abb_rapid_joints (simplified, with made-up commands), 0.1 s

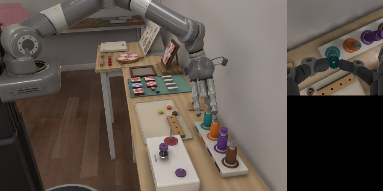R joints -25 67 -65 88 53 58 56, 723 -215 1002, 24 -22 -95, -60 -80 4, 16, tips 0 -23 158, 30 102 174, 0 16 160, -30 95 176. Torso joints 871. Base. Camera 241 -997 1485, 23 86 -46, 96 -28 -4
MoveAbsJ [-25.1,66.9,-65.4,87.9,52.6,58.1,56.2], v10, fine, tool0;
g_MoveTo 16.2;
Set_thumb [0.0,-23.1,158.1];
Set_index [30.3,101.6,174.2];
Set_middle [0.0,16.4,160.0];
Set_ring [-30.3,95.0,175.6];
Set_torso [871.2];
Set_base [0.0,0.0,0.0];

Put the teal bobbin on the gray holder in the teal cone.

MoveAbsJ [-24.4,67.8,-64.4,87.7,54.2,56.7,55.9], v100, fine, tool0;
g_MoveTo 1.4;
Set_thumb [0.0,-15.9,154.1];
Set_index [30.3,107.5,169.9];
Set_middle [0.0,5.3,153.9];
Set_ring [-30.3,95.0,175.5];
